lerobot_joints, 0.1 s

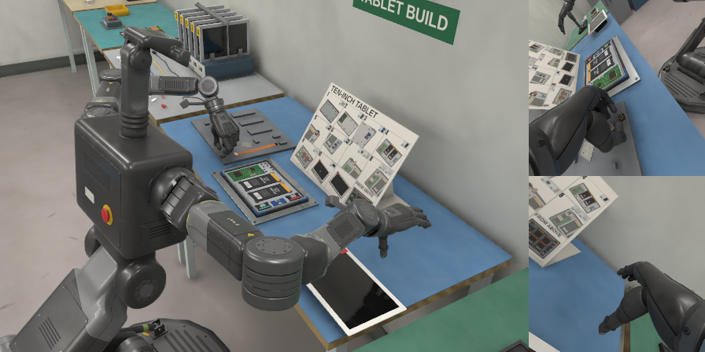R joints 52 108 -53 121 -138 25 -121, 475 -480 106, 41 -8 -91, 91 -4 42, 96, tips 15 -12 123, 21 106 124, 4 106 125, -13 107 122, -28 104 102. L joints 96 62 -90 100 120 -68 -64, 457 227 25, 0 0 -100, 9 100 0, 8, tips 18 -30 106, 18 -64 107, 6 -43 74, -10 -40 66, -21 -39 60. Torso joints 177. Base. Camera -371 -975 878, 54 64 -55, 77 -64 1
{"right_j1.pos": 51.7, "right_j2.pos": 107.5, "right_j3.pos": -53.4, "right_j4.pos": 120.9, "right_j5.pos": -138.3, "right_j6.pos": 24.9, "right_j7.pos": -120.8, "right_grip.pos": 100, "right_thumb_x.pos": 15.0, "right_thumb_y.pos": -12.1, "right_thumb_z.pos": 123.1, "right_index_x.pos": 21.1, "right_index_y.pos": 105.7, "right_index_z.pos": 124.2, "right_middle_x.pos": 3.9, "right_middle_y.pos": 106.3, "right_middle_z.pos": 125.3, "right_ring_x.pos": -12.5, "right_ring_y.pos": 106.7, "right_ring_z.pos": 121.6, "right_little_x.pos": -28.1, "right_little_y.pos": 104.4, "right_little_z.pos": 102.2, "left_j1.pos": 96.0, "left_j2.pos": 61.6, "left_j3.pos": -89.8, "left_j4.pos": 99.9, "left_j5.pos": 120.5, "left_j6.pos": -68.4, "left_j7.pos": -63.9, "left_grip.pos": 9, "left_thumb_x.pos": 17.7, "left_thumb_y.pos": -30.2, "left_thumb_z.pos": 106.4, "left_index_x.pos": 17.8, "left_index_y.pos": -63.7, "left_index_z.pos": 107.3, "left_middle_x.pos": 6.3, "left_middle_y.pos": -43.5, "left_middle_z.pos": 74.1, "left_ring_x.pos": -10.2, "left_ring_y.pos": -40.3, "left_ring_z.pos": 65.9, "left_little_x.pos": -21.2, "left_little_y.pos": -39.4, "left_little_z.pos": 59.7, "t1.pos": 177.4, "forward.pos": 0.0, "left.pos": 0.0, "turn_left.pos": 0.0}

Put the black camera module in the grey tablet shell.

{"right_j1.pos": 51.7, "right_j2.pos": 107.5, "right_j3.pos": -53.4, "right_j4.pos": 120.9, "right_j5.pos": -138.3, "right_j6.pos": 24.9, "right_j7.pos": -120.8, "right_grip.pos": 100, "right_thumb_x.pos": 14.9, "right_thumb_y.pos": -12.0, "right_thumb_z.pos": 123.1, "right_index_x.pos": 21.1, "right_index_y.pos": 105.6, "right_index_z.pos": 124.3, "right_middle_x.pos": 3.9, "right_middle_y.pos": 106.3, "right_middle_z.pos": 125.3, "right_ring_x.pos": -12.6, "right_ring_y.pos": 106.7, "right_ring_z.pos": 121.6, "right_little_x.pos": -28.1, "right_little_y.pos": 104.4, "right_little_z.pos": 102.2, "left_j1.pos": 94.7, "left_j2.pos": 61.6, "left_j3.pos": -90.1, "left_j4.pos": 100.6, "left_j5.pos": 119.6, "left_j6.pos": -66.8, "left_j7.pos": -63.7, "left_grip.pos": 9, "left_thumb_x.pos": 17.7, "left_thumb_y.pos": -30.0, "left_thumb_z.pos": 106.5, "left_index_x.pos": 17.7, "left_index_y.pos": -63.8, "left_index_z.pos": 107.4, "left_middle_x.pos": 6.2, "left_middle_y.pos": -43.5, "left_middle_z.pos": 74.3, "left_ring_x.pos": -10.3, "left_ring_y.pos": -40.3, "left_ring_z.pos": 65.8, "left_little_x.pos": -20.9, "left_little_y.pos": -39.4, "left_little_z.pos": 60.0, "t1.pos": 177.4, "forward.pos": 0.0, "left.pos": 0.0, "turn_left.pos": 0.0}
